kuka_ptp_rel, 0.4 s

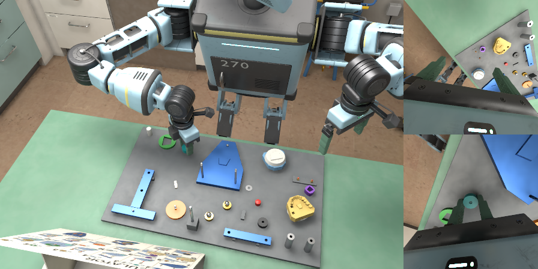R joints 113 43 -99 127 -94 83 -50, 376 -159 928, 0 0 -100, 71 70 0, 32. L joints 147 57 -104 116 -67 96 -78, 413 273 1119, 0 0 -100, 70 -72 0, 110. Torso joints 440. Base. Camera 1042 96 1843, -61 -18 -77, -23 97 -5

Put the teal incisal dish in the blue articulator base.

R: PTP_REL {A1 0.72, A2 -8.79, A3 2.60, A4 -0.74, A5 2.36, A6 1.86, A7 7.87}
R: GRIP(25.6)
